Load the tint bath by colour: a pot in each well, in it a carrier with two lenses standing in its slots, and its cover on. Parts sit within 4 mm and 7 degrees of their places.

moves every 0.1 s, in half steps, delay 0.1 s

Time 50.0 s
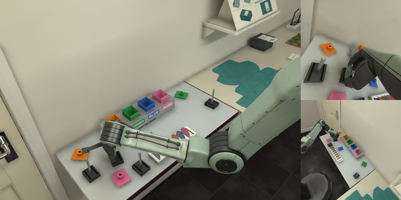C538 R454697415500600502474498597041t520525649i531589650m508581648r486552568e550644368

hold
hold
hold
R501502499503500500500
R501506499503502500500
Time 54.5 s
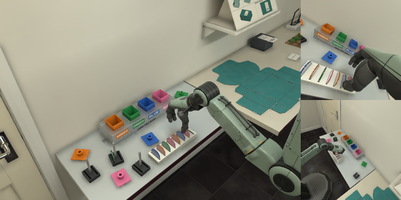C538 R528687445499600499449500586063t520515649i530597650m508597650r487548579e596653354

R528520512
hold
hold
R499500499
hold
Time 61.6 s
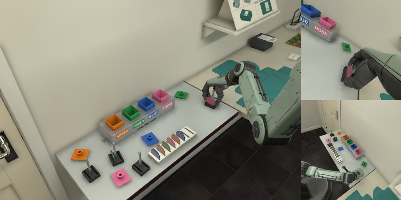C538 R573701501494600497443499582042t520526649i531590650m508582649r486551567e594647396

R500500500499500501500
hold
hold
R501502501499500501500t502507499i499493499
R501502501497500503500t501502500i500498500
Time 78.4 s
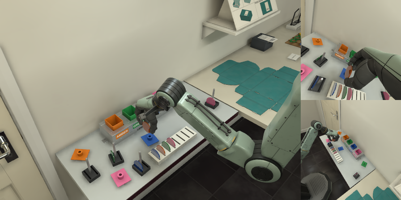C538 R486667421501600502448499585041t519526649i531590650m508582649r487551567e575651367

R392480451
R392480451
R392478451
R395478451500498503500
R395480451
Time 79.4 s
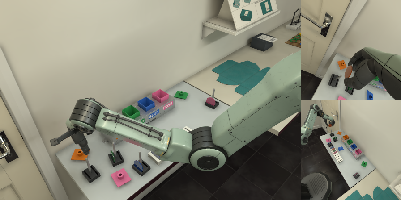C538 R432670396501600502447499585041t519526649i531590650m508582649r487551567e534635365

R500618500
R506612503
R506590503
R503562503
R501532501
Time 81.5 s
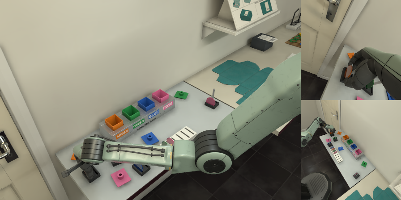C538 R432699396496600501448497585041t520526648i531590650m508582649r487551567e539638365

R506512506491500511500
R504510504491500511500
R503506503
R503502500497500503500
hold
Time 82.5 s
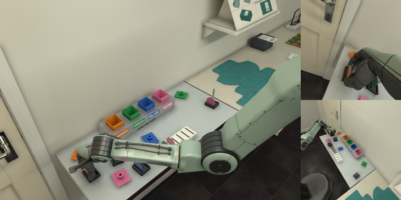C538 R433701397488599494448499585043t520525648i531591650m508582649r487551567e544641366

R503502503496502504500t500499500i500501500m500502500
R501500501497500503500i500501500m500502500
Rt500497500i500503500m500504500
Rt500493500i500506500m500509501r500499503
Rt500492500i500506500m500511501r500498507
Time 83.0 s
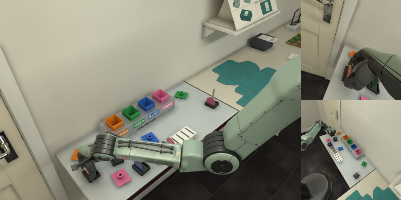C538 R433702397486599491449500586052t519521648i531596650m508588649r487551568e545642366

R500498500i500503500r500497508
R499480499503500497500i500499500m500505500r500499507
R499456499506500494500r500500505
R503426500506500494500r500500503
R511406503
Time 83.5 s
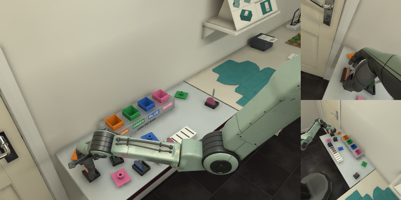C538 R433692397489599495449499586062t519516648i531597650m508597650r487549579e544641366

R536408515r500500501
R567426530500500497500
R592458539500500494500
R605484546502500493500
R609500548503500494500
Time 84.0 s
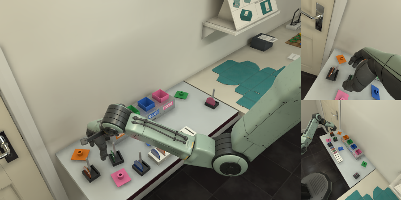C538 R452676405491600496449499586063t519516648i531597650m508597650r487549580e557646367

R609506545502500496500
R611510546502500496500
R609514548503500494500
R608518546502500493500
R606522545502500493500
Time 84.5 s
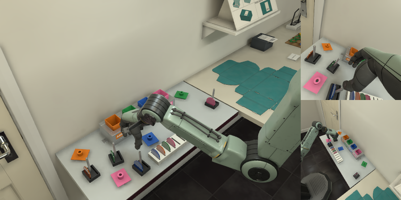C538 R483678418495600497448500586063t519516648i531597650m508597650r487549580e579652365

R604526545503500494500
R604528545
R601530542503500494500
R595532539
R570532530
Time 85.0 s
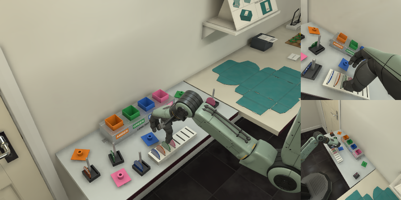C538 R511686430499600499448500585063t519516648i531597650m508597650r487549580e597653357

R542530518503502497500
R520520509
hold
hold
hold
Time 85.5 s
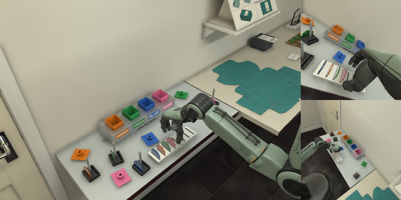C538 R517690433500600500449500586063t519516648i531597650m508597650r487549580e599653354

hold
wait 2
R499512499
R499524499
R500532500500498500500
R500534500
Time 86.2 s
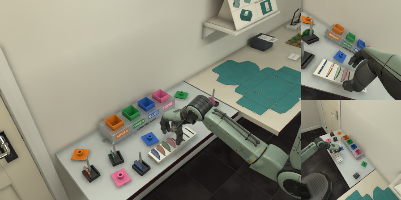C538 R517694432500600500448500586063t519516648i531597650m508597650r487549580e600653353

R499534499
R499526499
R500514500500500500500
hold
R500500500
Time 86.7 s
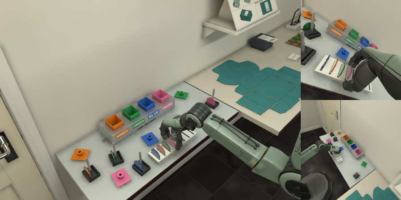C538 R516701432500600500448500585063t519516648i531597650m508597650r487549580e601653353

hold
Rt500502500i500498500m500499500
Rt500505500i500495500m500495500
Rt500509500i500492500m500492500
Rt500511500i500490500m500490500
Rt500504500i500494500m500495500
Rt500497500i500499499m500495500
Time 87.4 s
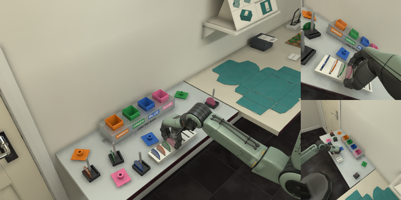C538 R516701432500600500448500585046t519523649i531589651m508587650r487549580e601653353

Rt500501500i499497499m499500500
Rt501507499i499496499m500499499r500500498
Rt501512498i499495499m500498499r500500496
Ri500494499
Ri499493500m500498500r500500497
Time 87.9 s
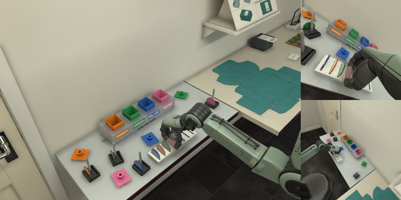C538 R516701432500600500448500585043t519525648i531589650m508584649r487549576e601653353

Ri499491499m500498500r500500497
Rr500500497
Rr500501497
Rt502509499r500501497
R500496500
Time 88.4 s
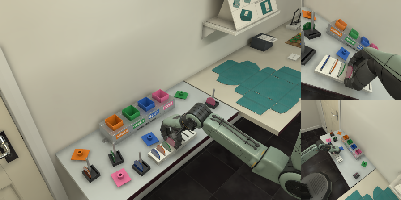C538 R516701432500600500448500585042t519525648i531589650m508582649r487550571e601653353

R500478500r500501497
R500456500
R500426503
R505404509r500501498
R522400526
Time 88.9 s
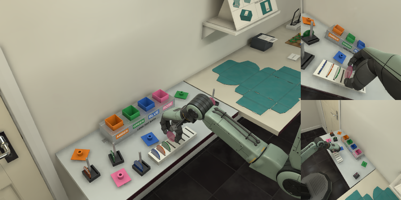C538 R517685433500600500448499585042t519525648i531589650m508582649r487551568e598653355

R538410549499498499500
R555436569499496499500
R565460582
R573474588500498500500
R574478589501496499500
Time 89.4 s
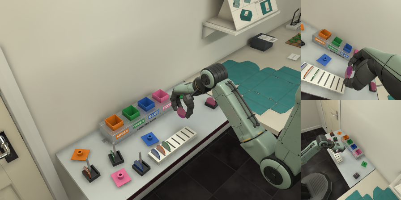C538 R532669452499600500446500584042t519525648i531589650m508582649r487551567e590653364

R573480591
R573480591501498499500
R573478591
R573478591501498499500
R573478591503496500500
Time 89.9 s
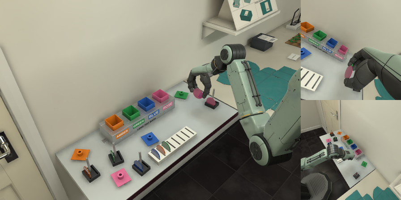C538 R552663477499600500443500582042t519525648i531589650m508582649r487551567e588651383

R574480589503496500500
R574480589501498499500
R571484589501498499500
R566512581501498499500
R558548569501498499500
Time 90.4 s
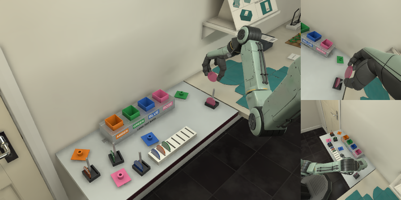C538 R572661502499600501440499580042t519525648i531589650m508582649r487551567e593643404

R534584542
R512606516503500500500
R500616500
R497610497
R497590494
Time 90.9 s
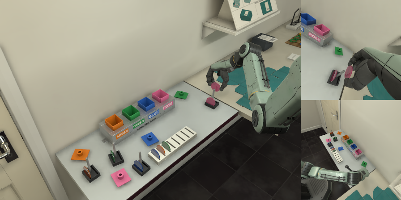C538 R578688508499600501440499580042t519525648i531589650m508582649r487551567e595644402

R497562497
R497534497
hold
hold
hold
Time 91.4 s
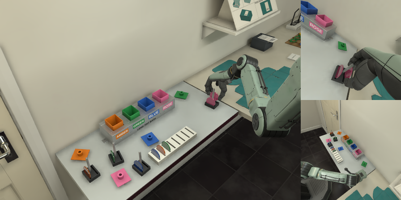C538 R577696507499600501440498580042t519525648i531589650m508582649r487551567e595645400

hold
hold
hold
R501504499503502500500
R503506497503504500500
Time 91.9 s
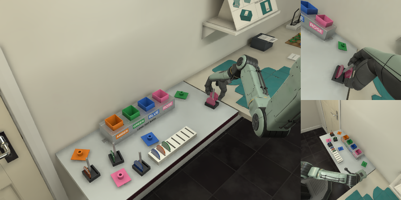C538 R577697507499600502440498580042t519525648i531589650m508582649r487551567e595645399

R501504499
R500502500
R500506500501500501500
R500510500
R501510501496500504500
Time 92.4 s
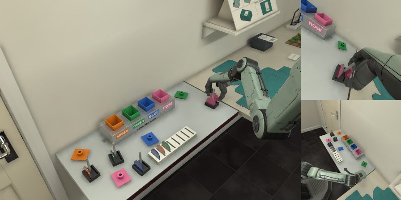C538 R578699507499600503441497581042t519525648i531589650m508582649r487551567e595646398

R503510503491500508500
R504510504490500510500
R504510504490500510500
R503506503
hold
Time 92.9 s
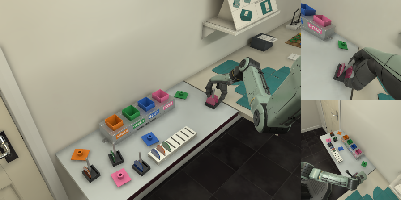C538 R578701508491600495441499581042t519525648i531589650m508582649r487551567e597643403

hold
hold
Rt502507499i499493499
R500502500t501502500i500498500
Rt500499500i500501500
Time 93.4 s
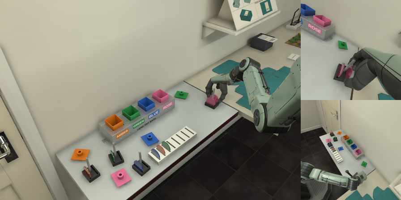C538 R578701508492600496441499581042t519525648i531590650m508582649r487551567e597643403

R499502499497500500500m500501500
Rt500499500i500501500m500502500
R500500500500500500500t500499500m500502500
Rt500497500i500503500m500504500
Rt500494500i500506500m500509501r500499504
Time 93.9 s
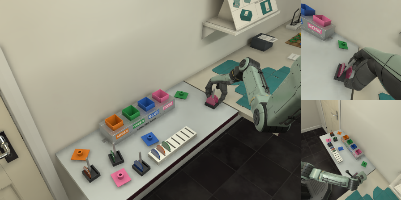C538 R578701508491600495441499581047t519522648i531592650m508585649r487551567e597643403

R500498500t500493500i500506500m500511501r500498506
R500480500i499503499r500499506
R500456500m500505500r500499507
R497428497t501499500m500502500r500499506
R490406490r500499505
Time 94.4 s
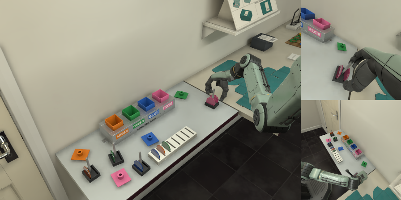C538 R578692507491600495441499581062t519516648i530597650m508597650r487549577e596643403

R472408468501502499500
R452426441
R434458422500502497500
R424484412
R423498408500502497500
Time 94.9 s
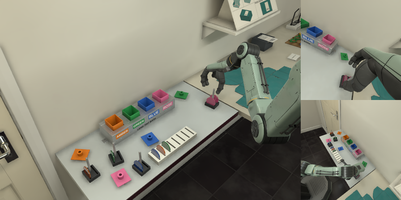C538 R564676491493600497443499582062t520516648i530597650m508597650r487549579e592649390

R423502408500502497500
R424504409499502499500
R424508409499502499500
R424512409501502499500
R426514411501502499500
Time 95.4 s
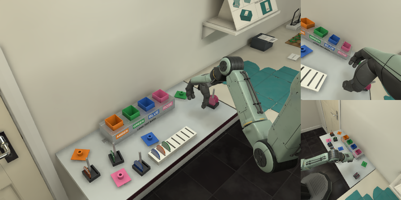C538 R543677466496600498445499584062t520516648i530597650m508597650r487549579e590653368

R426516413500502497500
R427520415
R431522419500502500500
R434524419500502500500
R434526419501502499500
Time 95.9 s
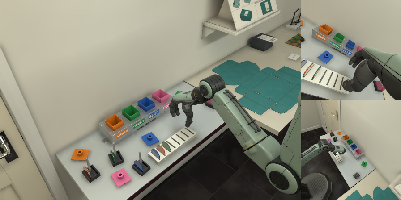C538 R524683443499600500447500585062t520516648i530597650m508597650r487549579e595653356

R435528421500502497500
R446528435
R461528457
R478522477499500501500
R493510493
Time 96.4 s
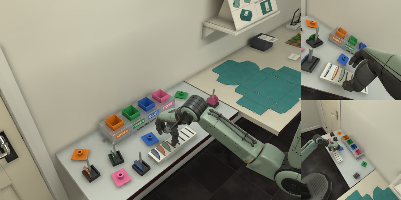C538 R511690427501600500448500586062t520516648i530597650m508597650r487549579e599653355

hold
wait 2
R500500500
hold
hold
R500510500
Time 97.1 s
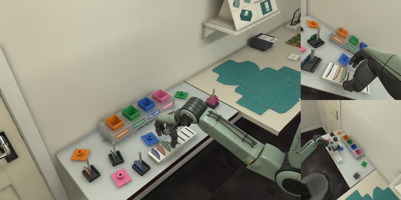C538 R511690427500600500448500586062t520516648i530597650m508597650r487549579e599653355

R500524500
R500532500
R500536500500502500500
R501534499
R501528499
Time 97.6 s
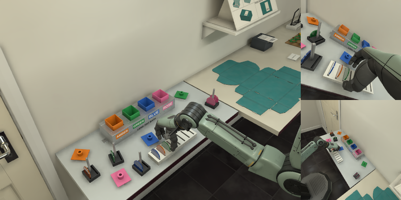C538 R511698427500600500449500586062t520516648i530597650m508597650r487549579e600653355

R500514500
R500504500
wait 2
Rt500504500i500497500m500497500
Rt500507500i500493500m500493500
Rt500510500i500490500m500491500
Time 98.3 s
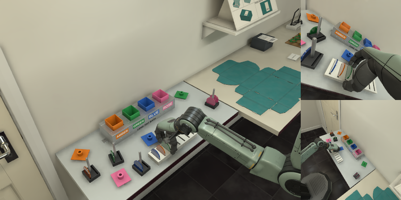C538 R511701427500600500449500586059t520518648i530595650m508595650r487549579e600653354

Rt500510500i500490500m500494500
Rt500503500i500496500m500495500
Rt500499500i501500500m501500500
Rt501503500i500498500m500499500r500500499
Rt501508499i499496499m500498499r500500496
Rt501510498i499495499m500497499
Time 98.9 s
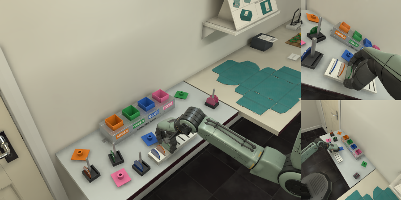C538 R511700427500600500449500586046t519523649i531589650m508586650r487549579e600653354

Rr500500496
Rt501509499i499492499m500497500r500500497
Rt501508499i499491499r500500497
Rr500501497
Rm500499500r500501497
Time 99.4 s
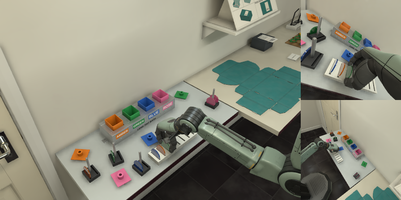C538 R511701427500600500449500586041t519526648i531590650m508582649r487549573e600653354

hold
R500490500r500501497
R500470500
R499440499
R496410498r500501499
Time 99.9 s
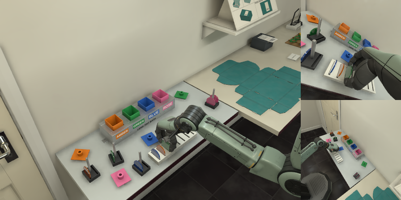C538 R511696427500600500449500586041t519526648i531590650m508581649r487550568e599653355

R475408497500504500500
R439430492500508500500
R410470487501512499500
R394512482501516499500
R390536480500516500500
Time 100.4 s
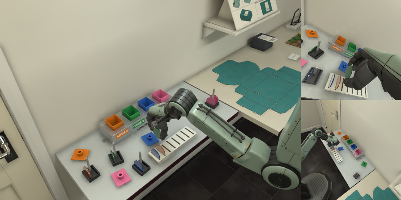C538 R496680425500600501456499590041t519526648i531590650m508581649r487551568e583653364

R390542480500516500500
R394542482501516501500
R399544483501516501500
R415542487501514501500
R444538490
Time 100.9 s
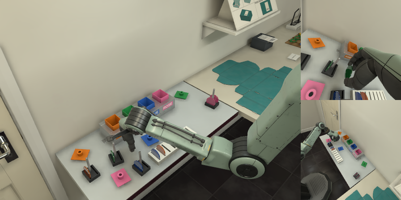C538 R467691420501600502471499596041t519526648i531590650m508581649r487551568e560647369

R472526494
R493512498t503508499
hold
R501500501
hold
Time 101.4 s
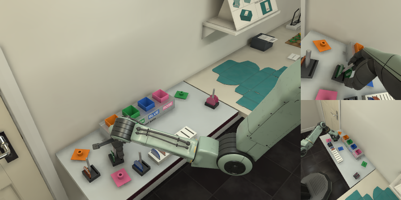C538 R462696419501600502472498596041t520525648i531590650m508581649r487551568e557646369

hold
hold
hold
R500504500501502499500
R499508499504504499500
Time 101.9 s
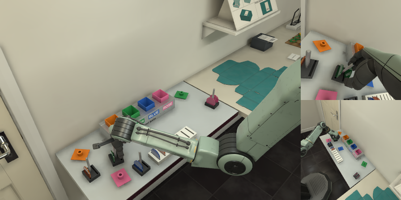C538 R462696419501600503473498596041t520525648i531590650m508581649r487551568e557646369

hold
R499502499
R500504500
R501510501
R504512502497500506500
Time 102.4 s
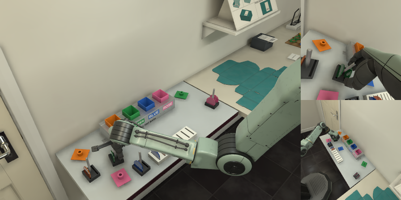C538 R461698419501600504474496596041t520525648i531590650m508581649r487551568e556646368

R506512503494500511500
R506510503494500514500
R504510502495500513500
R503506500496500507500
hold
